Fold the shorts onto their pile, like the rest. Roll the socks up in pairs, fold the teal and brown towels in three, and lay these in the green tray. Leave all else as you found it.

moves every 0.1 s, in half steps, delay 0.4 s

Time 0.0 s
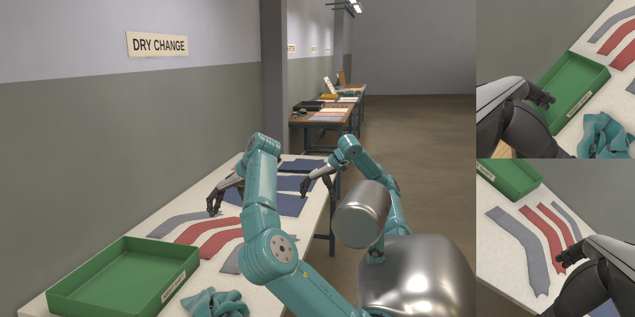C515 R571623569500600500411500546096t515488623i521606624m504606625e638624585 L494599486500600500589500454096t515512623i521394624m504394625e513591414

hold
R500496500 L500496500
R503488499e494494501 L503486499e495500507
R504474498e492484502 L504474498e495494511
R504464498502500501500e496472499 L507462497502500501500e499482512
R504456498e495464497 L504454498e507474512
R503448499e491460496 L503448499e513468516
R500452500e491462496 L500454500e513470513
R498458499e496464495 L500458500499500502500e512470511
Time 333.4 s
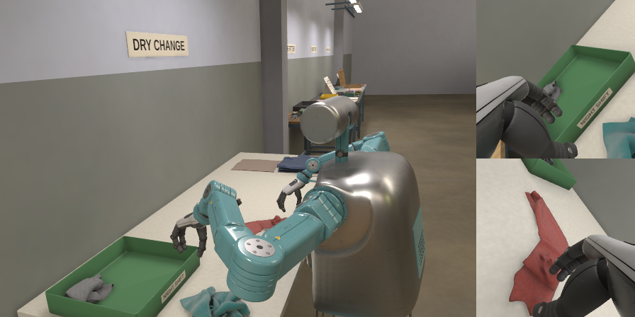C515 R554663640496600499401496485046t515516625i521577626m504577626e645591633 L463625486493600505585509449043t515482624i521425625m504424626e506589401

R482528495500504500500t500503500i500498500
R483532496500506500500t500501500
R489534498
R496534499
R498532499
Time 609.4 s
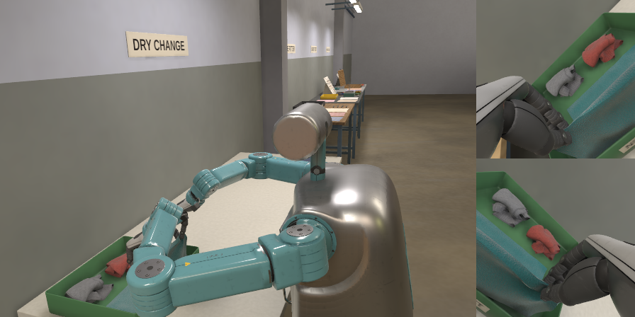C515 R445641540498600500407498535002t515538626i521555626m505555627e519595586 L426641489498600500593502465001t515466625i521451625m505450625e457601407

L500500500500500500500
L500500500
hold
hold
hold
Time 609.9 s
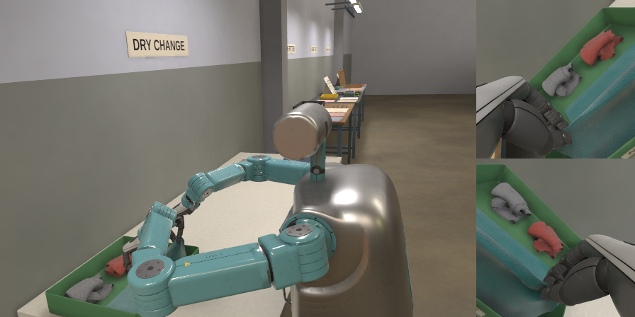C515 R442644542500600500406500535002t515538626i521555626m505555627e518597585 L423644491500600500593500464001t515466625i521451625m505450625e457602409

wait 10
R492504504 L492504504
R483510508499500497500 L483508508499500497500
R476514510 L476514510498500496500
R473516511499498497500 L474516514498500496500
R472518512499500497500 L472518512499500497500
R471518514499500497500 L471518514499500497500
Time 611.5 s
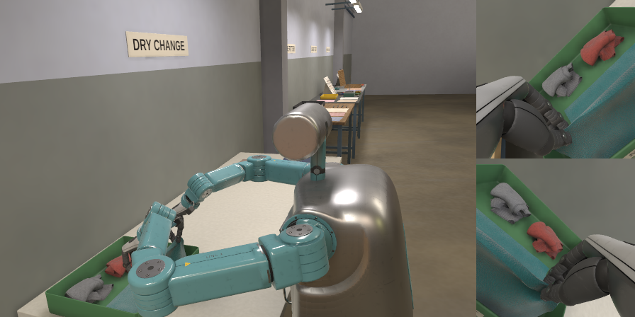C515 R441645542500600500406500535002t515538626i521555626m505555627e518597585 L422645491500600500593500464001t515466625i521451625m505450625e457603410

R468522515499500497500e489502485 L468522515499500497500
R467524516499500497500 L468524515499500497500
R467524513498500499500 L467526513499500497500
R467526513497500498500 L467526513499500497500e500502532
R467528513498500496500 L468528515499500497500
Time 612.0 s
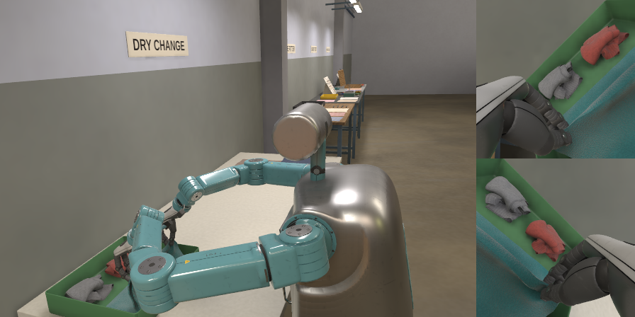C515 R435649545503600499406503535002t515538626i521554626m505555627e515599581 L415649494503600498593496465001t515466625i521451625m505450625e457604415

R468528515499500497500 L467528513499500497500
R469530513499500497500 L468530512499500497500
R470530511499500497500 L470528511499500497500
R473528511499500497500 L473530511499500497500
R476528510 L476530510
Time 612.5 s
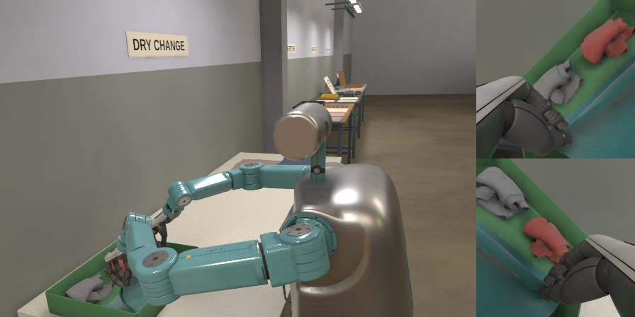C515 R425657549507600497407508535002t515538626i521554626m505555627e511601575 L406657499507600497593492465001t515466625i521451625m505450625e457606424

R480530508 L482528509498498499500
R483528508500500500500 L483526508
R485526507 L487526505
R489522505 L489524505
R493512503
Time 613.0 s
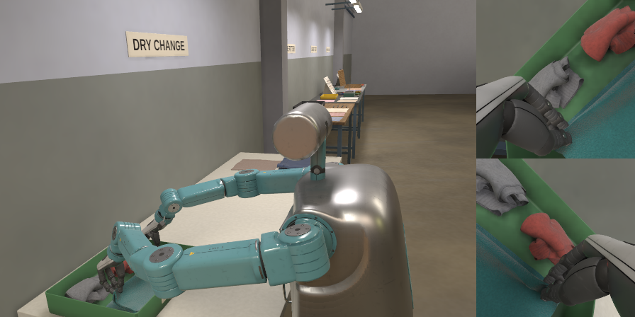C515 R419664552510599497407510535002t515538626i521554626m505555627e507605566 L399664501510599497593489464001t515467625i521451625m505450625e458609433

R499504502
L500500500
hold
hold
hold
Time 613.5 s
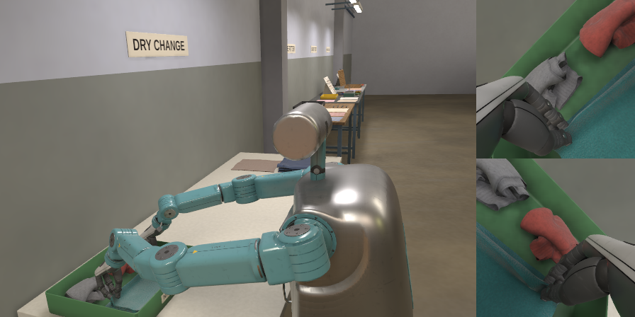C515 R415670554510599496407511535002t515538626i521554626m505555627e505608560 L396670503511599496593489465001t515467625i521451625m505450625e460611440

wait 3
R499500502t503531486i498482492m500489493 L497498501502502501500t503471488i499516492m500508495
R498500503501500503500t502515494i499495497m499498497 L494498501502502504500t501485495i500503498m500498498
R496500502t500495498i499509500m499510499 L494498501t500502499i501487501m500485501
R495500504501502503500t500487499i499514500m499511499 L494500501501500503500t500508500i501484501m500487500
R494500501501502503500t500486499i500513500m500512499 L493498503501500503500t500510500i500483500m500485500
R494500501501500503500m500506500 L496500502501500503500i500490499m500493499
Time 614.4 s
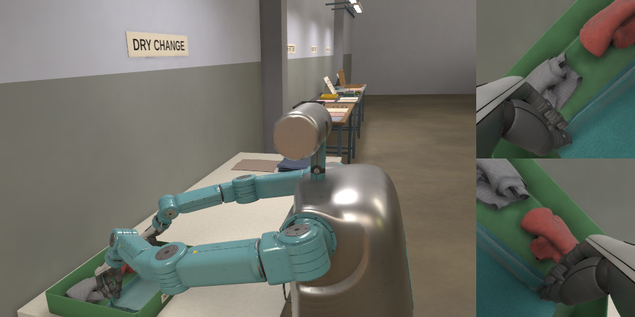C515 R415670554510599497407510535002t515538626i521554626m505555627e505608560 L396670503510599496593489465001t515467625i520451625m505450625e460611439

R494500501t500497500i500502500m500502500 L496498502501500503500t500503500i500496499m500497500
R494498501501500503500i500499500 L496498502501500503500
R496498499502500504500t500501500m500499500 L494498501502500504500i500501500
R496498502 L496498502
hold
